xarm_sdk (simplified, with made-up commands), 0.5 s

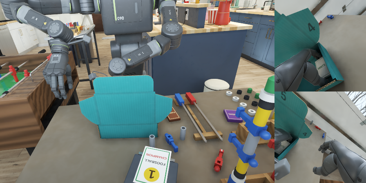R 487 -288 166, 2 0 -100, 99 -17 2, 60, tips 14 9 125, 24 84 125, 7 84 125, -10 40 67, -22 39 59. L 530 -123 21, 2 0 -100, -99 16 -2, 80, tips 15 1 124, 23 -93 126, 7 -95 125, -10 -43 56, -22 -42 51. Base. Camera 1067 -78 450, -87 9 -48, 13 99 -5
right.set_servo_cartesian([487.0, -287.6, 166.3, 178.9, -0.1, 80.5])
right.set_gripper_position(532)
right.move_thumb(14.5, 9.3, 124.6)
right.move_index(23.6, 84.4, 125.5)
right.move_middle(6.5, 84.5, 125.2)
right.move_ring(-9.6, 39.9, 66.5)
right.move_little(-21.6, 39.5, 59.1)
left.set_servo_cartesian([530.5, -122.7, 21.0, -179.1, 0.0, -99.4])
left.set_gripper_position(709)
left.move_thumb(15.0, 1.1, 124.1)
left.move_index(23.5, -93.3, 125.6)
left.move_middle(7.2, -94.6, 125.5)
left.move_ring(-9.9, -43.3, 55.6)
left.move_little(-22.1, -42.0, 50.6)
base.move(0.0, 0.0, 0.0)

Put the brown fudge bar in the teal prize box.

right.set_servo_cartesian([487.0, -287.4, 166.3, 178.9, -0.1, 80.5])
right.set_gripper_position(534)
right.move_thumb(14.6, 9.1, 124.6)
right.move_index(23.6, 84.6, 125.5)
right.move_middle(6.5, 84.7, 125.2)
right.move_ring(-9.9, 39.8, 66.7)
right.move_little(-21.4, 39.5, 59.2)
left.set_servo_cartesian([528.1, -122.9, 79.4, -179.1, 0.0, -99.4])
left.set_gripper_position(711)
left.move_thumb(15.0, 0.5, 124.2)
left.move_index(23.5, -94.0, 125.6)
left.move_middle(7.1, -94.4, 125.4)
left.move_ring(-9.9, -42.3, 56.6)
left.move_little(-22.1, -42.0, 51.6)
